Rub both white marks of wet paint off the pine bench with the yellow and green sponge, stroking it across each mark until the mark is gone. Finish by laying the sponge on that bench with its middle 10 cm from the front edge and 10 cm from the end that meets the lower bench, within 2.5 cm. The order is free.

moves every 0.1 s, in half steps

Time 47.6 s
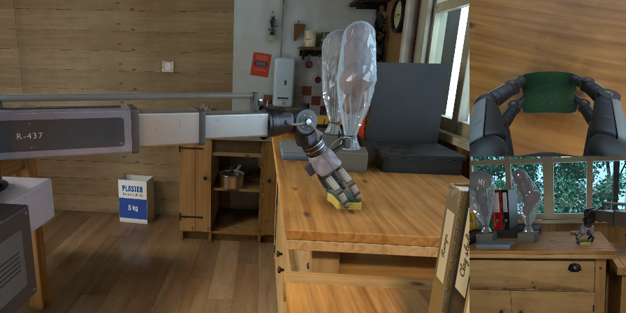C513 R577587507556582510518500402069t519458647i518543647m482544647r482459647e519536491

R489502544m500491500
R489500544i500499500m500490499r500505500
R488500542r500504500
R488502542m500489499
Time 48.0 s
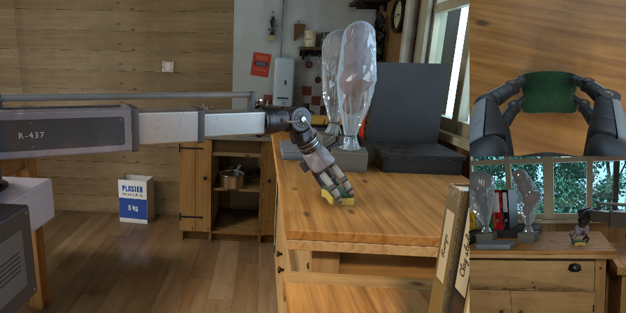C513 R574587516556582510518500402069t519458647i518543646m482543646r482459647e517536498

R490500537i500498500
R492500532r500504500
R495500513m500489500
R502502486r500503500
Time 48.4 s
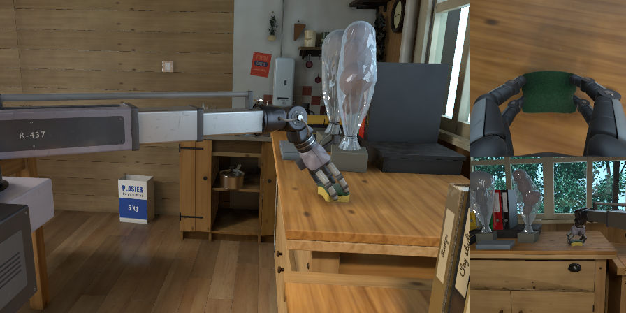C513 R573587520556582510518500402069t519458647i518543646m482542646r482458647e516536503

R508500468
R509500461
R509500457m500493500
R511500456m500495500r500508500
